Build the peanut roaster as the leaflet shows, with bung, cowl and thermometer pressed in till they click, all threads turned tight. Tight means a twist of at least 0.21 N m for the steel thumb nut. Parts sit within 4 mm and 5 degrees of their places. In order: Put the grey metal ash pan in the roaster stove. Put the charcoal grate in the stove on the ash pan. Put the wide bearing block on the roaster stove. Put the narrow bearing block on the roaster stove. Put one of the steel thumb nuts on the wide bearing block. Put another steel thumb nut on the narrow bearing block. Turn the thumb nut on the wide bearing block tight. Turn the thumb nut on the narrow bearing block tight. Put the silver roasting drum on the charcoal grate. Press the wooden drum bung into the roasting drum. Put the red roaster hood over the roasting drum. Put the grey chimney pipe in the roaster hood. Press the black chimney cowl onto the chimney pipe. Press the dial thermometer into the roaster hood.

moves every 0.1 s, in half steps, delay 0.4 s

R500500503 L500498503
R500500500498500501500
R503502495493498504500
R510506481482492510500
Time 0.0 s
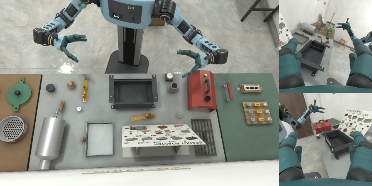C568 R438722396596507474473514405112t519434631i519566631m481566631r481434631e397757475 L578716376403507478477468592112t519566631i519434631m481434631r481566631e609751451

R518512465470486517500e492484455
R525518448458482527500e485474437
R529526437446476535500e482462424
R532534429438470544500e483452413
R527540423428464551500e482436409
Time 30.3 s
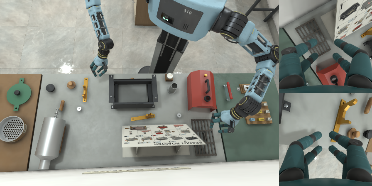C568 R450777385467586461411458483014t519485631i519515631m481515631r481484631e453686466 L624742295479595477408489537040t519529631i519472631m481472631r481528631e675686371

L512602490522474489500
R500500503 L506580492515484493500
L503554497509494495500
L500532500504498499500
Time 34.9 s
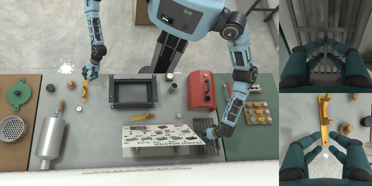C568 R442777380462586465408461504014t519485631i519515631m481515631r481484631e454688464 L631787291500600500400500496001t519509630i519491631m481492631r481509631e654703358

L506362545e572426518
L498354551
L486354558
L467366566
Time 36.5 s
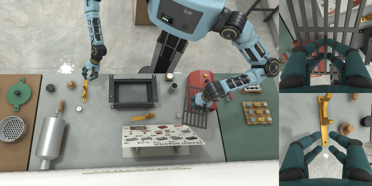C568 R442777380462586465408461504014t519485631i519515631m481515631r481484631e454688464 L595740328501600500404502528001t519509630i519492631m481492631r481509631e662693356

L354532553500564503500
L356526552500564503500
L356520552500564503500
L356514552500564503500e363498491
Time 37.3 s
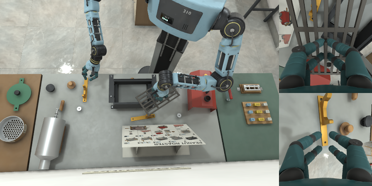C568 R441777381462586465408461504014t519485631i519515631m481515631r481484631e454688464 L544753346502600499452501588001t519509630i519492631m481492631r481509631e615710350

L438514525501528504500
L466514515501516504500
L485512507500510503500
L495506504500504503500
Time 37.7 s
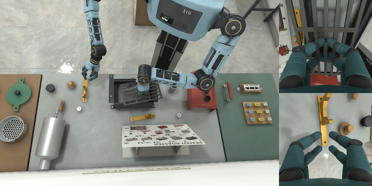C568 R441777381462586465408461504014t519485631i519515631m481515631r481484631e454688464 L521756353502600499485501599001t519509630i519492631m481492631r481509631e595707351

hold
hold
hold
hold
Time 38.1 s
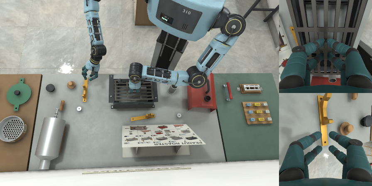C568 R441777381462586465408461504014t519485631i519515631m481515631r481484631e454688464 L514760356501600499495501600001t519509630i519492631m481492631r481509631e591706353

hold
hold
L506494501
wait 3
L504502502
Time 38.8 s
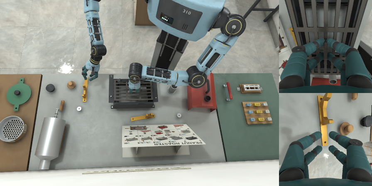C568 R441777381462586465408461504014t519485631i519515631m481515631r481484631e454688464 L514760356500600499495501600001t519509630i519492631m481492631r481509631e591706353

L504510502499500498500
L504520502
L503526500
L504532502t500477487i500536471r500463471
L504536502
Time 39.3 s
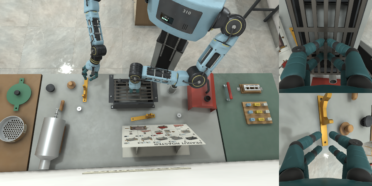C568 R441777381462586465408461504014t519485631i519515631m481515631r481484631e454688464 L514760356500600499495501600001t519509630i519492631m481492631r481509631e591707353

L504538502
L503538500
L503534500
L504530502
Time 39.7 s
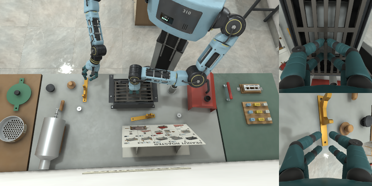C568 R441777381462586465408461504014t519485631i519515631m481515631r481484631e454688464 L514766356501600499495501600001t519509630i519492631m481492631r481509631e591707355

L504526502
L504520502
L503514500
L501506502
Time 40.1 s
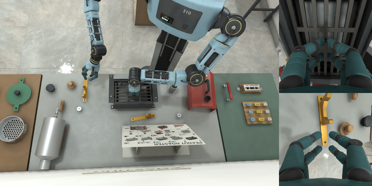C568 R441777381462586465408461504014t519485631i519515631m481515631r481484631e454688464 L514773356501600499495501600001t519509630i519492630m481492631r481509631e590709357

L501502502
hold
hold
L503496500
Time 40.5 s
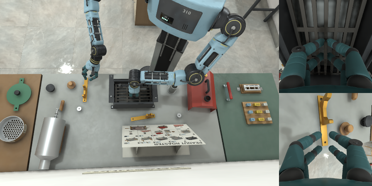C568 R441777381462586465408461504014t519485631i519515631m481515631r481484631e454688464 L514778356501600499495501600001t519509630i519492630m481492631r481509631e590709358

hold
hold
hold
R498492491496498493500t500496500i500504500m500504500r500497500 Lt500480490i500532477m500532477r500467476
R491488479492494484500t500485500i500516500m500515500r500485500 L503500500t500491496i500515492m500515492r500484492
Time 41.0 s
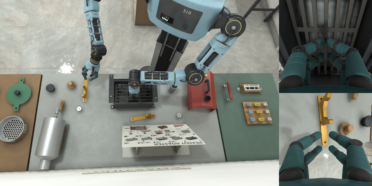C568 R441777381462586465408461504014t519485631i519515631m481515631r481484631e454688464 L514778356501600499495501600001t519509630i519492630m481492631r481509631e590709358

R477484459485490466500t500480500i500521500m500520500r500480500 Lt500501500i500499500m500499500r500501500
R465484446479486453500m500517500 L501498502t500503500i500497500m500497500r500503500
R462492438476486449500r500490500 L501494502t500505500i500496500m500496500r500505500
R463498440477490457500 L501488502t500515500i500485500m500485500r500515500
